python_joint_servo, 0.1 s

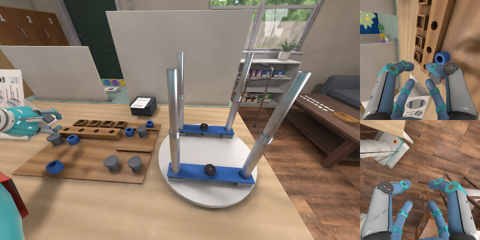R joints 60 107 -45 131 -67 90 -48, 296 -401 1186, 0 0 -100, 1 -100 0, 47, tips 0 -30 123, 29 0 123, 0 30 123, -30 0 123. L joints 37 102 -121 127 145 65 23, 198 603 916, 61 47 -64, 9 -84 -54, 33, tips 0 23 123, 23 0 123, 0 -23 124, -23 0 123. Torso joints 563. Base. Head 32 36. Camera 150 46 1172, 69 43 -59, 53 -85 0
right.servo_j([1.049, 1.873, -0.785, 2.278, -1.176, 1.569, -0.831])
right.gripper.move(0.047)
right.move_thumb(0.000, -0.030, 0.123)
right.move_index(0.029, 0.000, 0.123)
right.move_middle(0.000, 0.030, 0.123)
right.move_ring(-0.030, 0.000, 0.123)
left.servo_j([0.647, 1.784, -2.115, 2.210, 2.537, 1.135, 0.406])
left.gripper.move(0.033)
left.move_thumb(0.000, 0.023, 0.123)
left.move_index(0.023, 0.000, 0.123)
left.move_middle(0.000, -0.023, 0.124)
left.move_ring(-0.023, 0.000, 0.123)
torso.move(0.563)
base.move(0.000, 0.000, 0.000)
head.move(0.558, 0.629)

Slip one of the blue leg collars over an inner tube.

right.gripper.move(0.046)
right.move_middle(0.000, 0.029, 0.123)
left.servo_j([0.609, 1.688, -2.111, 2.138, 2.539, 1.174, 0.446])
left.gripper.move(0.064)
left.move_thumb(0.000, 0.039, 0.124)
left.move_index(0.039, 0.000, 0.123)
left.move_middle(0.000, -0.039, 0.124)
left.move_ring(-0.039, 0.000, 0.123)
